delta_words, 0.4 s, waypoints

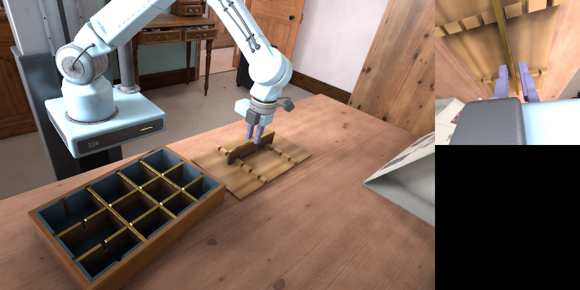R 142 395 629, -1 100 0, -67 0 75, 18. Camera 460, 5 56 83, 100 -9 0

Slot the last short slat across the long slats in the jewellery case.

R left 2 down 17 away 2 tipaway 0 close 18
